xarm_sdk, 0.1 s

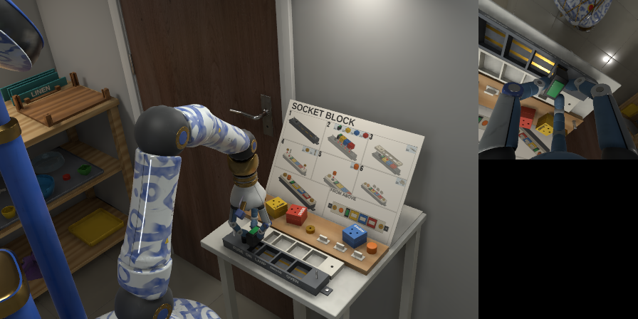R 416 171 79, 1 -5 -100, -27 96 -5, 25, tips 0 -22 147, 15 12 145, -16 12 145. Base. Camera -102 -731 934, 41 75 -52, 84 -53 -10
arm.set_servo_cartesian([415.9, 170.6, 79.4, -176.9, -0.6, -164.2])
arm.set_gripper_position(149)
arm.move_thumb(0.0, -22.5, 146.6)
arm.move_index(15.5, 11.5, 144.8)
arm.move_middle(-15.8, 11.5, 144.7)
base.move(0.0, 0.0, 0.0)

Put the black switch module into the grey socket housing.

arm.set_servo_cartesian([415.8, 171.8, 77.1, -177.0, -0.8, -164.4])
arm.set_gripper_position(59)
arm.move_thumb(0.0, -13.8, 143.5)
arm.move_index(11.8, 5.8, 142.1)
arm.move_middle(-12.2, 5.8, 142.1)
base.move(0.1, 0.2, 0.0)
